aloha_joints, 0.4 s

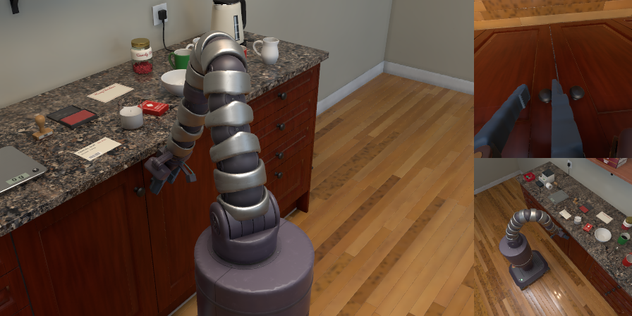R joints 27 11 7 33 -39 -5 -2, 534 -168 747, 50 4 -87, -9 100 0, 57. Torso joints 71. Camera -588 795 1741, 54 -67 -52, -78 -63 0
[0.477, 0.199, 0.118, 0.579, -0.687, -0.079, -0.043, 0.49, 0.071]

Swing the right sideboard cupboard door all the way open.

[0.478, 0.204, 0.112, 0.579, -0.682, -0.087, -0.040, 0.49, 0.071]
